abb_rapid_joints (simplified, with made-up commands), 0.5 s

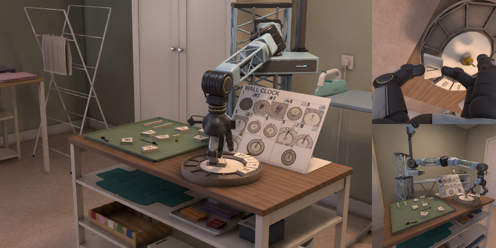R joints 8 86 -60 35 61 79 160, 913 -351 87, -6 2 -100, -94 32 6, 35, tips 0 -32 159, 30 107 171, 0 26 160, -30 114 166. Torso joints 621. Base. Camera 2711 -592 708, -96 7 -26, 7 100 0
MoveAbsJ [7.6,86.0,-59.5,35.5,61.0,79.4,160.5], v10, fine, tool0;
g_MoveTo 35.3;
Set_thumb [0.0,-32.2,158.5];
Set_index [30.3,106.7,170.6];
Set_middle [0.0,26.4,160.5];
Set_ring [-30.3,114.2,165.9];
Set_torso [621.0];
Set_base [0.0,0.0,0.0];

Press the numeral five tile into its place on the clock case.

MoveAbsJ [9.2,88.2,-58.5,31.9,61.2,78.3,161.8], v50, fine, tool0;
g_MoveTo 20.7;
Set_thumb [0.0,-28.5,157.3];
Set_index [30.3,106.6,170.7];
Set_middle [0.0,21.5,159.1];
Set_ring [-30.3,114.4,166.1];
Set_base [0.0,-0.1,0.0];
